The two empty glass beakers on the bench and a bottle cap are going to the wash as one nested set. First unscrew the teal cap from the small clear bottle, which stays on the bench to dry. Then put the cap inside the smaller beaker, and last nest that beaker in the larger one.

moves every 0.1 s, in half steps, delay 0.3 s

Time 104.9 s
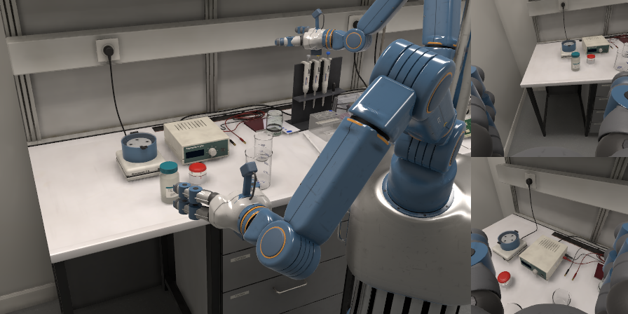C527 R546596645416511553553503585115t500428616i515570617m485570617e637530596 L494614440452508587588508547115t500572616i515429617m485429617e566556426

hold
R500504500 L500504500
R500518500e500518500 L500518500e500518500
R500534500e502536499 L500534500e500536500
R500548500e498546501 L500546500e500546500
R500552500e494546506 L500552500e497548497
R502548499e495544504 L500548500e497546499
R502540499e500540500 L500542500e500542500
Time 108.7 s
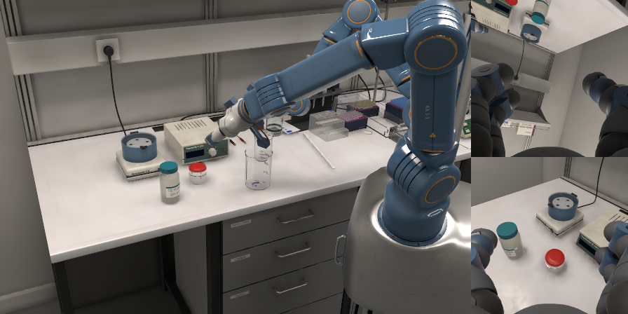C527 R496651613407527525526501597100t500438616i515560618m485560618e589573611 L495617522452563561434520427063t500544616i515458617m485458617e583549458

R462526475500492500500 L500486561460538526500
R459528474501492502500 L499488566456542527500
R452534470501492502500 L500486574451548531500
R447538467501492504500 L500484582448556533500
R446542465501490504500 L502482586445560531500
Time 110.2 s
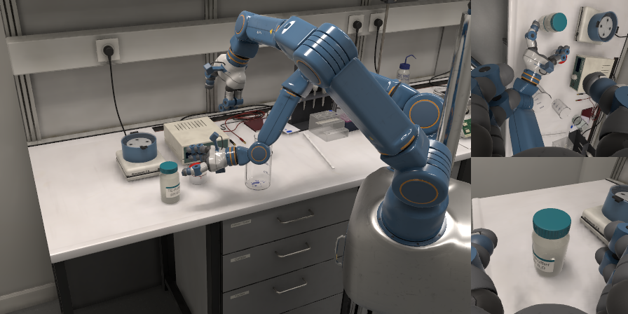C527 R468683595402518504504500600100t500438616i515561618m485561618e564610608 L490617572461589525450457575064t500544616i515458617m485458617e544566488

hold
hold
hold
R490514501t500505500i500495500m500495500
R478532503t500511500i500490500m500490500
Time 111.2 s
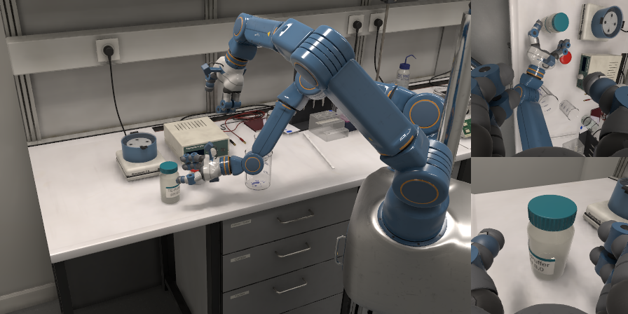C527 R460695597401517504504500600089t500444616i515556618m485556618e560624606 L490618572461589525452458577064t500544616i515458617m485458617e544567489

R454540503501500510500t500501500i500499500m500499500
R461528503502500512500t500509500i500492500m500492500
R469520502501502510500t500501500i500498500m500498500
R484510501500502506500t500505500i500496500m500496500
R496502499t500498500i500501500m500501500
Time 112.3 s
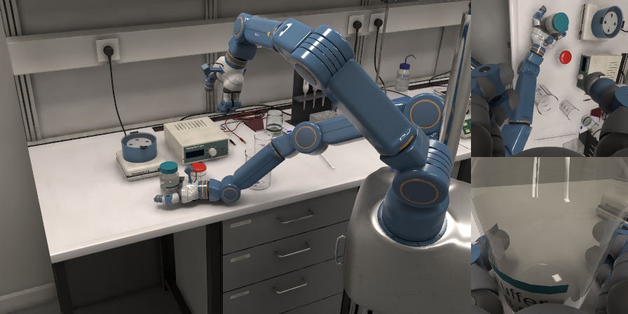C527 R445710598400506504504500600077t500449616i515549618m485549618e559658589 L490618572461589525452458577064t500544616i515458617m485458617e544567489

Rt500504500i500495500m500495500
Rt500504500i500495500m500495500
Rt500504500i500495500m500495500
Rt500505500i500495500m500495500
Rt500505500i500495500m500495500
Rt500505500i500495500m500495500
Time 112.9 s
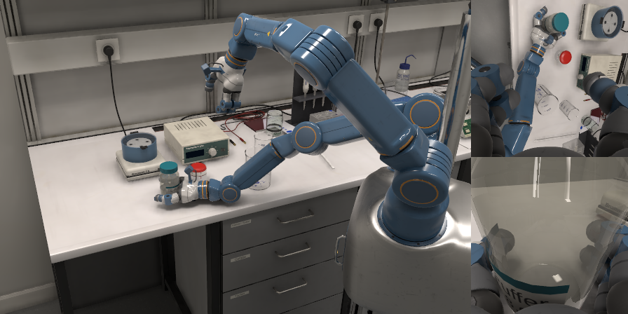C527 R445710598400506504504500600064t500456616i515542618m485542618e559658589 L490618572461589525452458577064t500544616i515458617m485458617e544567489

Rt500506500i500495500m500495500
Rt500506500i500495500m500495500
Rt500506500i500494500m500494500
Rt500506500i500495500m500495500
Rt500506500i500494500m500494500
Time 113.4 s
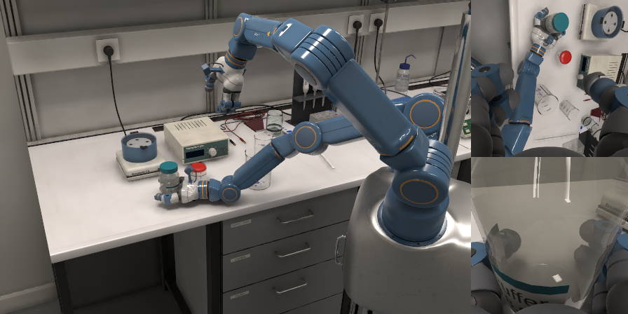C527 R445710598400506504504500600051t500462616i515536618m485536618e559658589 L490618572461589525452458577064t500544616i515458617m485458617e544567489

Rt500506500i500494500m500494500
Rt500506500i500494500m500494500
Rt500501500i500499500m500497500
Rt500508497i500495498m500494498
Rt500514493i500490496m500489495
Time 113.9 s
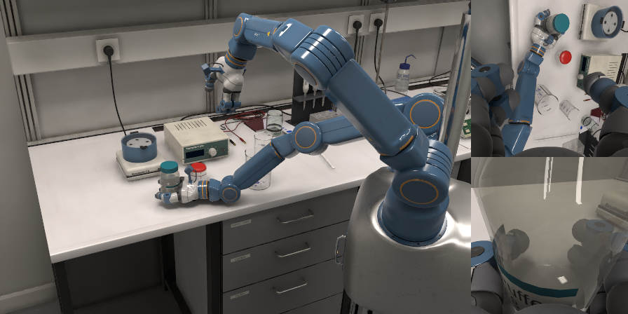C527 R445710598400506504504500600036t500470617i515529618m485529618e559658589 L490618572461589525452458577064t500544616i515458617m485458617e544567489

R500496500t500519490i500486494m500485493 L500500500
R502480499 L499508503
R505460496501500504500i500488495m500486494 L493518504
R518434490508498512500 L489532510
R532418481516498522500 L484544514
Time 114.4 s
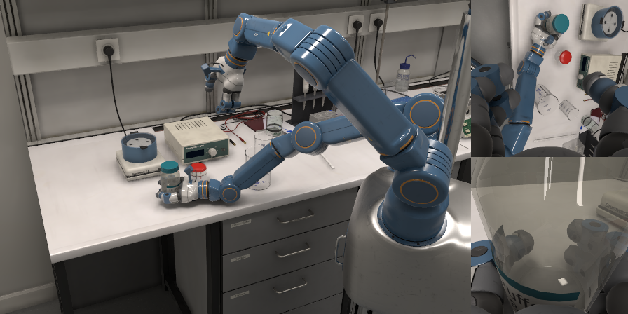C527 R445710598400506504504500600029t500474615i515525616m485526617e559657589 L490618572461589525452458577064t500544616i515458617m485458617e544567489

R541408478520498529500 L480552517
R548406473522498533500 L477558518
R548408473522498535500 L479556518
R543416477521498531500e499456509 L484546514
R533434480517498524500 L488532508
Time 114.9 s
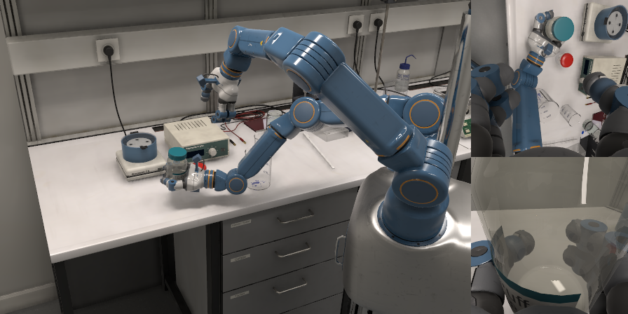C527 R452690594401489503504489599028t500474615i515524616m485525616e558637600 L485629576461589524452458577064t500544616i515458617m485458617e539573494

R523456486512498517500 L492520507
R512476492
R504492499501500504500 L500502500
hold
hold
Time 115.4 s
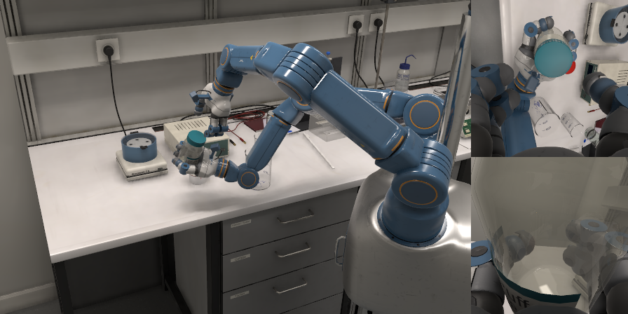C527 R461673589405467498507475597028t500474615i515524616m485525616e558629602 L481639579461589524452458577064t500544616i515458617m485458617e536578497

hold
hold
L503498501
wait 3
L496510506499500498500t500498500i500501500m500501500
L487520513498500494500t500495500i500504500m500504500
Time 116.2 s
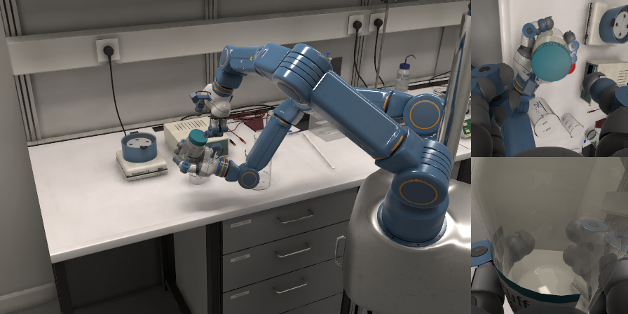C527 R461672589406466498507475597028t500474615i515524616m485525616e558629602 L481639579461589525452458577064t500544616i515458617m485458617e536578497

L483530518496500493500t500498500i500501500m500501500
L481536519496500493500t500495499i500505499m500505499
L482536517496500495500t500501500i500499500m500499500
L487532511i500499500m500499500
L489528506i500499500m500499500
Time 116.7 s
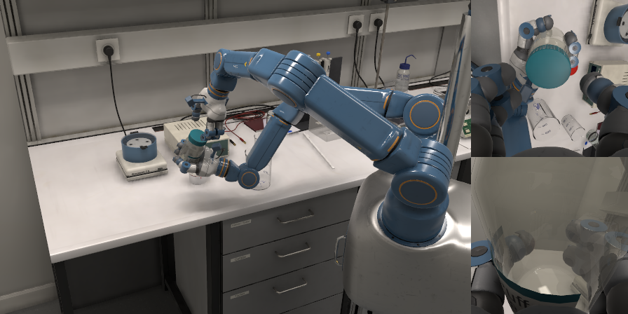C527 R461672589406467498507475597028t500474615i515524616m485525616e558629602 L478644582465591522451461578059t500541616i515459617m485459617e534582501

L491524505
L497514503
hold
hold
hold
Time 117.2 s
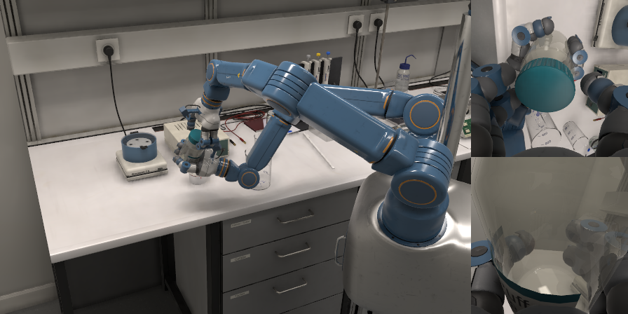C527 R461672589406467498507475597028t500474615i515524616m485525616e558629602 L475653585466592521450463578059t500542616i515460617m485460617e531590507

Lt500497500i500502500m500502500
Lt500495500i500505500m500505500
Lt500495500
Lt500495500i500505500m500505500
Lt500495500i500504500m500499500
Lt500495500i500504500
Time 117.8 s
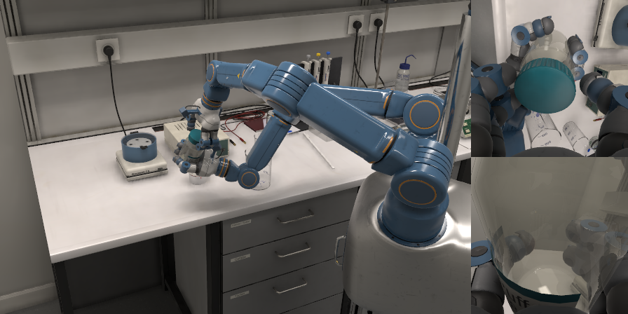C527 R461672589406467498507475597028t500474615i515524616m485525616e558629602 L475653584466592521450463578055t500539616i515462617m485462617e531590507

Lt500497499i500502500m500503500
Lt500491497i500508498m500510498
Lt500484494i500514496m500515497
Lt500483493i500516495m500515496
L500498500502498499500t500482493i500516495m500516496
L500498500504490499500
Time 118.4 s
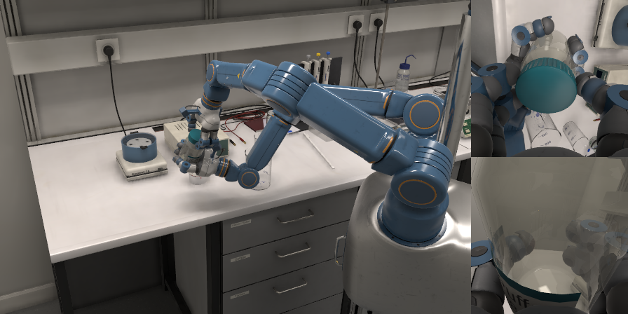C527 R461672589406466498507476597028t500474615i515524616m484525616e558629602 L475653584466592521450463578047t500534616i515465617m485464617e531590507

L500498500509478495500i499516495
L499498498514464491500
L499498498517452488500e499498498
L499498496523438486500i493515495m499515495
L498498494526426483500i490514495
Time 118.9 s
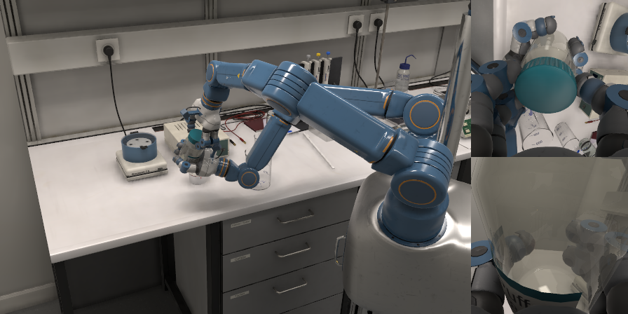C527 R461672589406467498507475597027t500474614i515524616m484525616e558629602 L475653585466592522440462570045t500533615i519466617m485465617e531590507

L500498494529416480500
L501498496533408478500
L503498497535404478500i493516495m503514496
L503500497535404478500
L503500497535404478500
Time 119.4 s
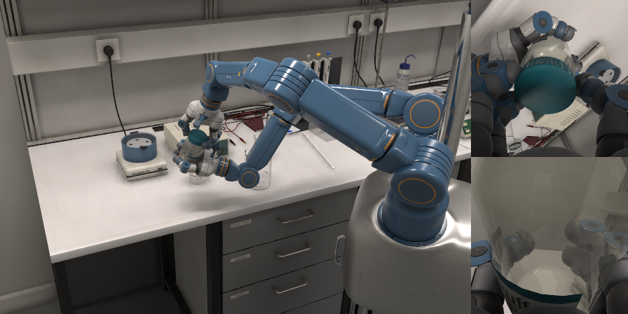C527 R461672589406467498506475597027t500474614i515523616m484524616e558628602 L474653584467592521407464510044t500533615i518466617m483466617e532588507

L504498499533404478500
L504498499533404478500i493516494m505514496e508492506
L504498499533406478500
L504500499533406478500
L504498499533404478500
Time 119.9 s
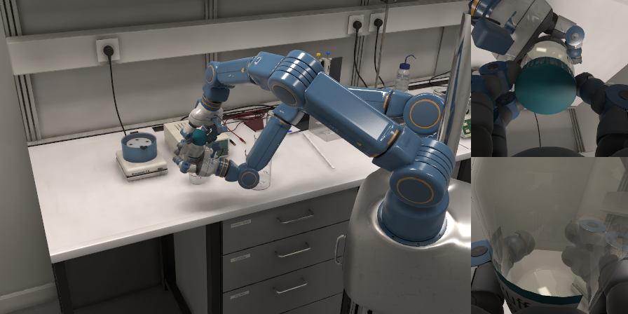C527 R461672589406466498507476597027t500474614i515523616m484524616e558629602 L475653583467592522441498420044t500533616i517466617m483466617e535584509

L506498500533404478500i492515495m506513496
L506500500531404479500
Rt500515494i502490496m502489495 L504500501530406477500
R500498500 L504498501532406476500
L504498501532404476500
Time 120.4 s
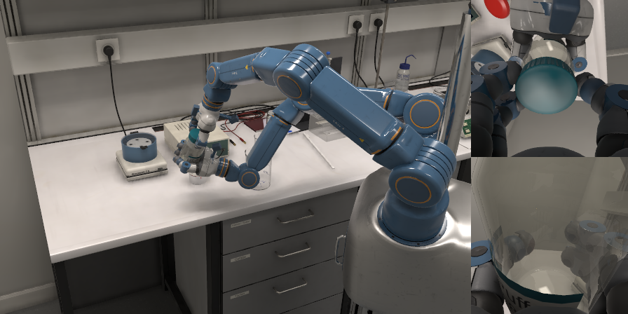C527 R461672589406467498507476597027t500474614i514523616m484523616e558629602 L476653584466591522526532409045t500534616i517467617m483466617e538581512

L505498503532404476500i491515495m507513496
L505498503532406476500
L503498503531406475500
L503498503531406475500
L503498503532406476500
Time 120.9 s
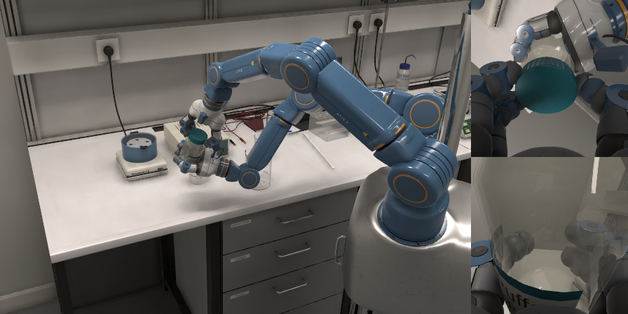C527 R461672589406467498507476597027t500474615i514523616m484523616e558629602 L476653584466591522586540468045t500533616i517467617m484466617e542579516

L503498503534406476500i490515495m508513496
L501498504534406476500
L499498503534406476500
L499498503533408478500
L500498500530420482500i489515494
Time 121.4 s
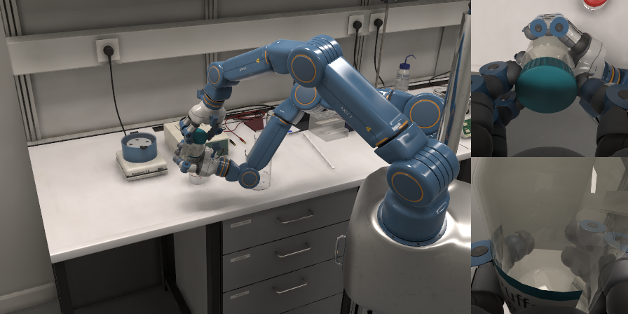C527 R461672589406467498507476597027t500474615i514523616m484523616e558629602 L476652585466592521580516557045t500533616i517466617m484466617e546578521

L500498500523438486500
L499498498512466492500
L500500500505488496500
L500500500i488516494m509514495
hold
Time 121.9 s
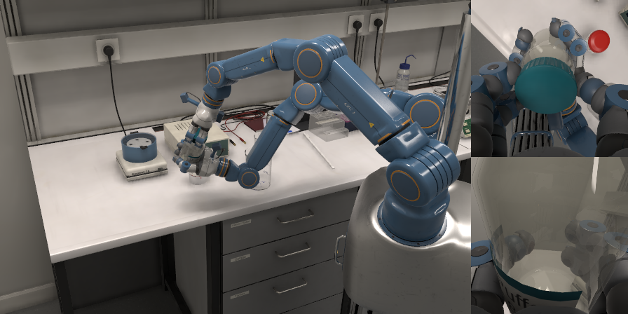C527 R461672589406467498507476597027t500474615i515523616m484523616e558629602 L475652585466592521522486597045t500533616i516466617m484466617e550578526

L502498499
L504494499
L504490499
L506488498
L505488496m510514495
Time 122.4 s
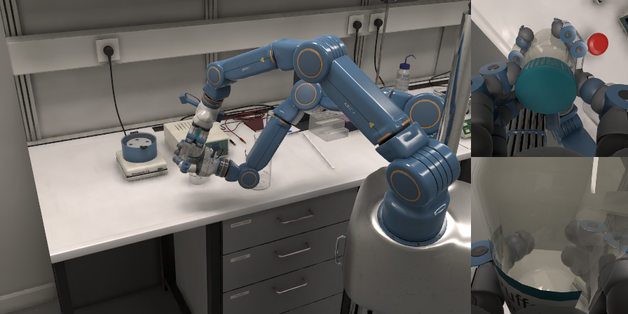C527 R461672589406467498507476597027t500474615i515523616m484523616e558629602 L475652585467592522521485597045t500533616i516466617m484466617e550577525

L505488496
L504490499
L502494499
Rt500516492i502490495m502489495
Li487516494m511514495
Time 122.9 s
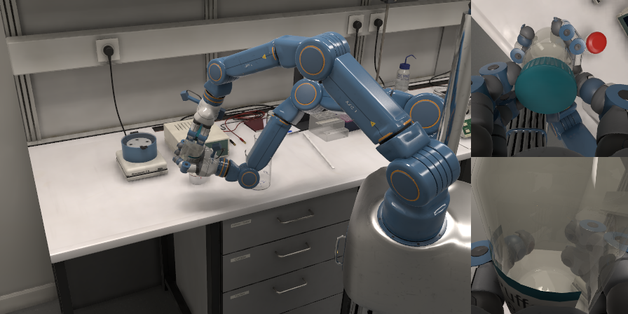C527 R461672589406467498507476597027t500474615i515523616m485523616e558629602 L476649584467592522521485597045t500533616i516466617m484466617e551576525

hold
L504496499
L509482495e502488489
R500500500 L514462491
R492512503498500494500 L522442484
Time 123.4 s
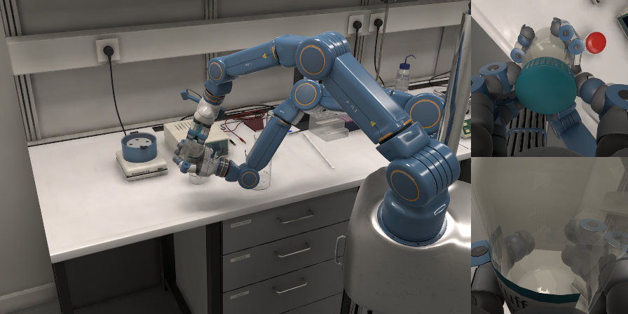C527 R461672589406466498507475597026t500474615i516523616m485523616e558629602 L477649584467592522521485597045t500533616i516466617m484466617e551575524

R484530508494500489500 L528430482
R472552516487502481500 L523438486
R461570522485502474500 L516456490i486516493m512514495
R455582524483502470500 L507478496
R453586524481502468500
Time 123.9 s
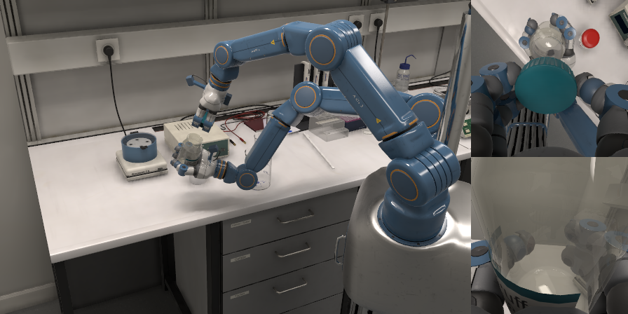C527 R457679591403474500506480598026t500474615i516523616m485523616e558633601 L482634581466592522521485597045t500533616i516466617m484466617e556567519

R453584522481502468500
R456580521484502472500
R473568513489502480500 L502498499
R488552508494502489500
R497536503
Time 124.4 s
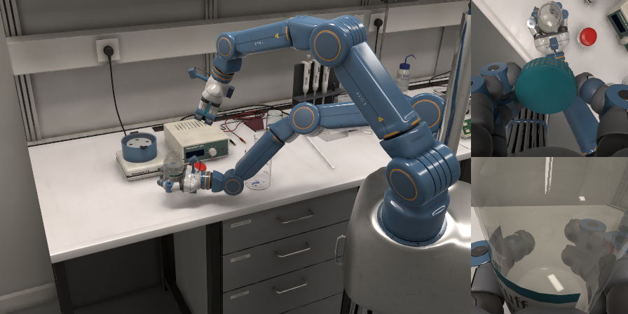C527 R445701597400501503503494600026t500474615i516523616m485523616e557649593 L483632580467592522521485597045t500533616i516466617m484466617e557565518

R500522500 Lm513514495
R500510500
hold
hold
hold
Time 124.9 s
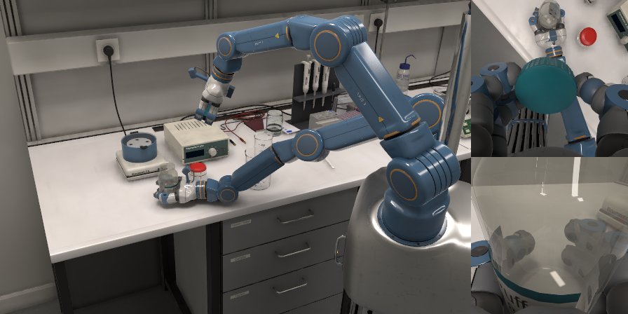C527 R443710598400506504504496600026t500474615i516523616m485523616e560663585 L483631580467592522521485597045t500533616i516466617m484466617e557565518

hold
hold
Li485516493m514514494
hold
L500500500
hold
hold
R500500500500500500500
hold
hold
Ri500491496m500489495 L500500500
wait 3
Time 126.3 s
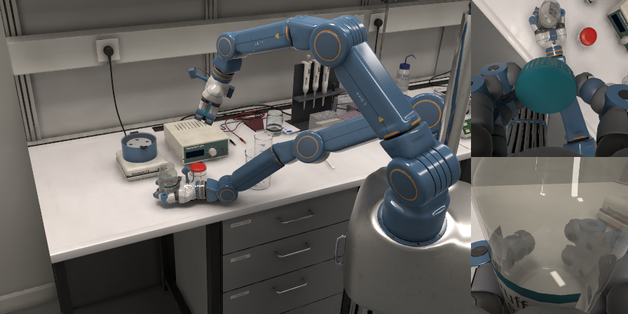C527 R443710598400506504504497600026t500474615i515523616m485523616e560663584 L483632580467592522521485597045t500533616i516466617m484466617e557565518

hold
Rt500511495i501493497m500492496 L505496503497510503500
Rt500503499i500498499m500497499 L511494507494524506500
Rt500499500i500501500m500501500 L518492511491538511500i484516492m515514493
Rt500499500i500501500m500501500 L523492513488548515500
Rt500499500i500502500m500502500 L527488516487556517500
Rt500498500i500502500m500502500 L529488518487560517500
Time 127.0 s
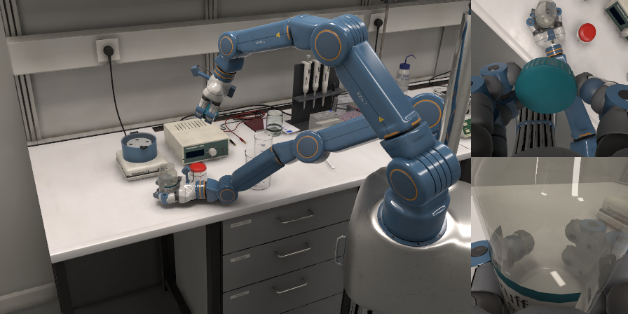C527 R443710598400506504504497600029t500473615i515524616m485524616e560663585 L485631581466591523537490592045t500533616i515466617m484466617e558564517

Rt500494500i500507500m500507500 L529488518487560517500
R500498500t500487500i500515501m500515501 L527488518487558517500
Rt500479499i500521500m500519500 L529488518485558518500
Rt500479500i500522501m500520501 L529486518486560520500
Rt500480500i500521500m500520500 L529488518486558522500
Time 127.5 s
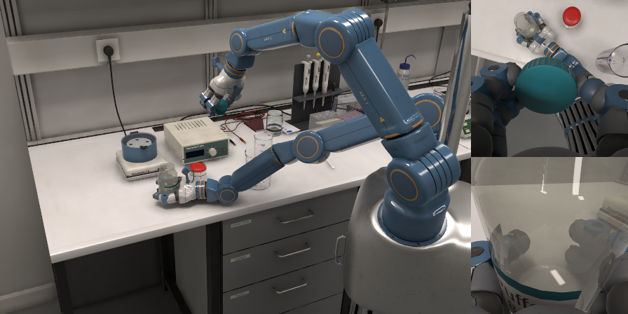C527 R443710598400506504504497600041t500467616i515530616m485531617e560663585 L492628586466589531580510559045t500533616i515466617m484466617e559561512

R502498499t500484500i500517500m500519500 L529488518487556523500
R513494500499500496500i500512500 L527488516489552523500
R525488498498500494500 L524490515490548520500
R533472497497500492500 L524490515489546518500
R542458494496500489500 L523490513489546518500
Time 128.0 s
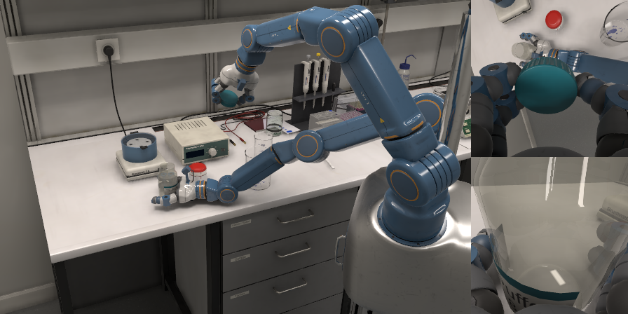C527 R444710598400507504504497600094t500441616i515557617m485557618e559659588 L500625591466586537594533509045t500533616i515466617m484466617e560559509

R547440497496500487500 L523490513490546520500
R544422498496500487500 L526490514489550523500
R535406497498500488500 L529488518487554525500
R529398499499500490500 L529486518487554530500m516514494
R532400502499500490500 L529488518488554532500
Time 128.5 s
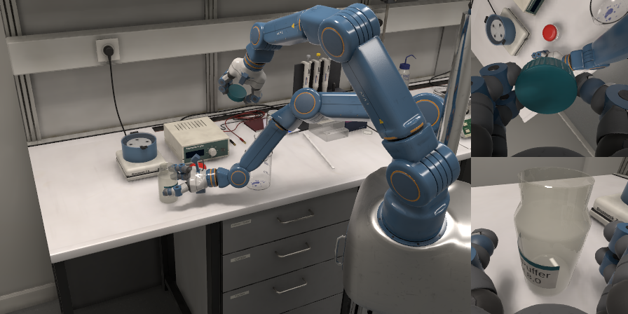C527 R455697597402517505505500600099t500438616i515560618m485560617e559629604 L506622595468584543580549464045t500533616i515466617m484466617e560558506

R551424525499502490500 L529488518488554532500
R569452548498506488500 L529488518488554532500
R578478562498508488500 L529488518487554530500
R574490562499508490500 L527490516488550527500
R545498540 L516492509494532519500
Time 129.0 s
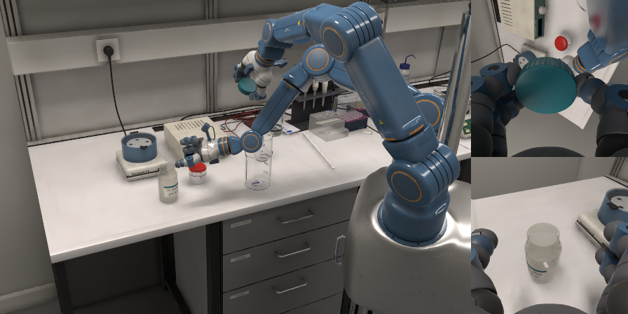C527 R467675602404527507507500600099t500438616i515560618m485560617e568601611 L513619600467580550534559427045t500533616i515466617m485466617e560557504

R515500514
L500500500
hold
R506498504 L503498501499504503500
R535498528499504496500 L513494508494522515500
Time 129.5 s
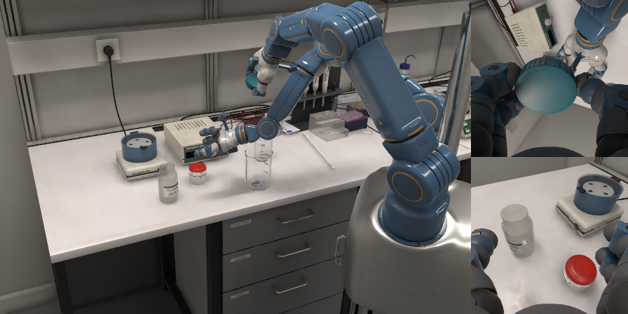C527 R477674611406531510511501599099t500438616i515560618m485560617e575596616 L517617603469579553507558419045t500533616i515466617m485466617e560557503

R565498554499508492500 L523490513490540527500
R579498566499508492500e548466524 L531488517486550534500
R582498567498508494500 L532486519488552538500
R582500567498510494500 L529488518489550537500
R580500568500510494500 L527488518489550537500
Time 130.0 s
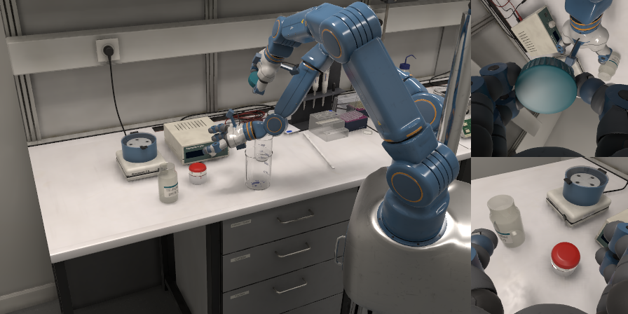C527 R488674621408536514515500599099t500438616i515560618m485560617e582591620 L521616605469577555476550417045t500533616i515466617m485466617e560557503

R579500566500508494500 L529488518489550537500
R581500565498508494500 L529488518489550537500
R582500567499510496500 L529488518488548540500
R580498568499510498500 L529488518488548540500
R579498566499508498500 L529488518489548542500
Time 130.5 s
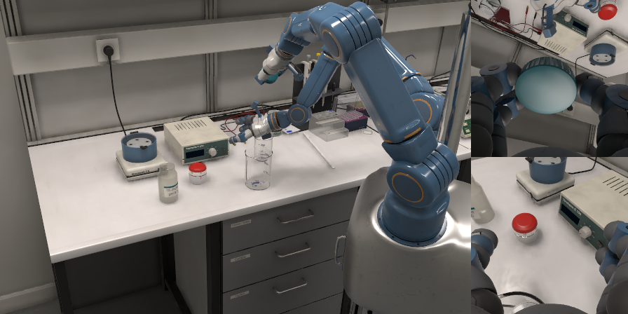C527 R510674639411541521523501597099t500438616i515560618m485560617e597584627 L529613610470573562427524437045t500533616i515466617m485466617e559557502

R579500566499508496500 L527490518489546544500
R579500566501510497500 L529490518489546544500
R577502567502508499500e539494510 L531488517491546541500
R567526555500506500500 L529486518491544541500e492504503
R550548542501506502500 L527486518489544544500
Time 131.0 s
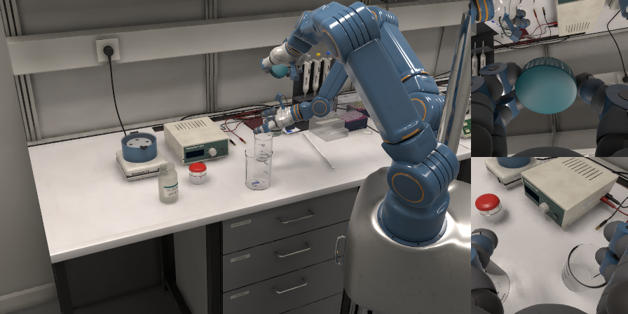C527 R532674658414543529532500595099t500438616i515560618m485560617e612581631 L536610615471568567404484475045t500533616i515466617m485466617e560558503

R529552524501504504500 L525490519490544546500
R510538511503502503500 L528488520490544546500
R503520501 L529488518491542547500
L529488516493540547500
L530488515493540547500
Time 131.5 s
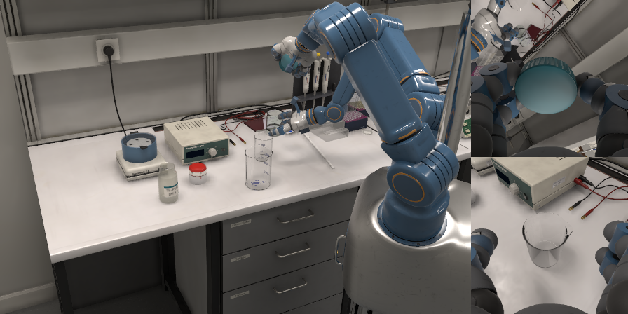C527 R543683667415541532536500593099t500438616i515560618m485561617e615587636 L543607620473564572415449513045t500533616i515466617m485466617e559558504

L529488518491540549500
L527488518491540547500
L524490515493536542500
L518492511496526531500
L513494508496518520500
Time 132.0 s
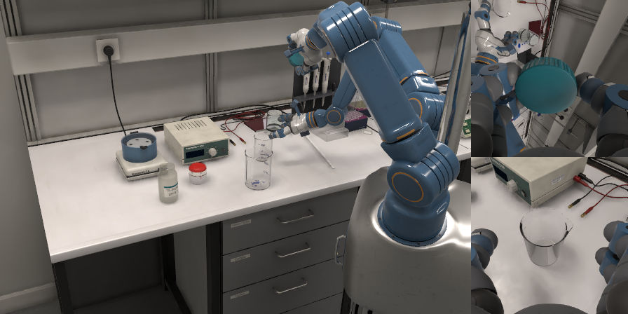C527 R543685667415541533536499593099t500438616i515560618m485561617e615590637 L551604625474558577462420547045t500533616i515466617m485466617e560559507

L508496504498510511500
hold
hold
R494516500501500502500t500503500i500498500m500497500
R484538501501500504500t500506500i500495500m500495500
